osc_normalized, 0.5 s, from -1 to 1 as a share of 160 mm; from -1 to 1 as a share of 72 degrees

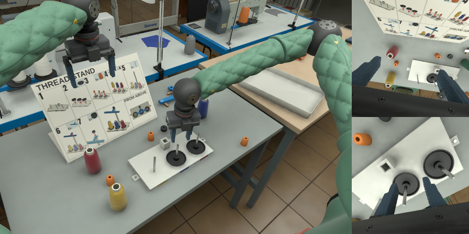R 615 -111 98, 0 0 -100, -34 -94 0, 48. L 795 112 329, 0 0 -100, 0 -100 0, 110. Base. Camera 164 304 745, 57 -48 -67, -59 -80 8

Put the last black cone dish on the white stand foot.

[0.416, -0.513, 0.254, 0.000, 0.000, 0.000, 0.13, 0.003, -0.006, -0.001, 0.000, 0.000, 0.000, -1.00, 0.000, 0.000, 0.000]
